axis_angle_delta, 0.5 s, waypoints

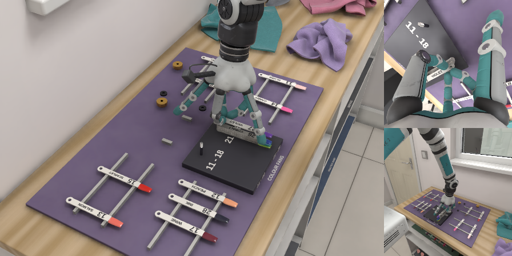R 539 -42 53, 0 19 -98, -8 -98 -19, 10, tips 0 -13 134, 100 -32 140, 7 10 132, -8 12 131, -98 -32 141. Base. Camera 301 686 713, 30 -68 -67, -92 -40 1

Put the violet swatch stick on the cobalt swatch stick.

position: 0.0 0.0 -0.7; gripper: 0.0; thumb: 0.0 0.3 -0.2; index: 0.4 -0.1 -0.3; middle: 0.1 -0.1 0.0; ring: 0.1 -0.2 -0.2; little: 0.0 0.0 0.0
base: 0.0 0.0 0.0
